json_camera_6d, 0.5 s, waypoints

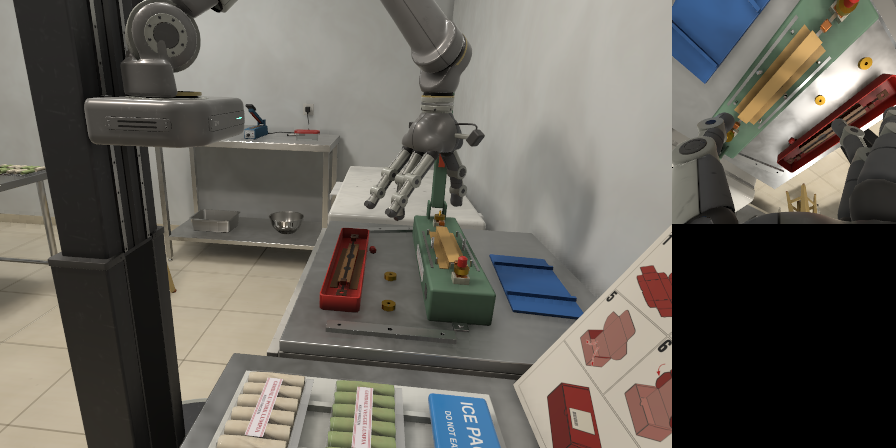R 186 -43 828, 0 94 33, -83 18 -53, 136, tips 0 -81 177, 30 125 157, 0 78 179, -30 124 157. Base. Camera 366, 3 -95 -32
{"arm": {"position": [0.186, -0.043, 0.828], "rotation": [0.557, 0.278, -0.783, -0.831, 0.182, -0.526], "gripper": 0.136, "thumb": [0.000, -0.081, 0.177], "index": [0.030, 0.125, 0.157], "middle": [0.000, 0.078, 0.179], "ring": [-0.030, 0.124, 0.157]}, "base": [0.000, 0.000, 0.000]}

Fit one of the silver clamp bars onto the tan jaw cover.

{"arm": {"position": [0.139, -0.077, 0.924], "rotation": [0.830, 0.201, -0.521, -0.558, 0.296, -0.775], "gripper": 0.102, "thumb": [0.000, -0.068, 0.176], "index": [0.030, 0.125, 0.157], "middle": [0.000, 0.056, 0.178], "ring": [-0.030, 0.124, 0.157]}, "base": [0.000, 0.000, 0.000]}
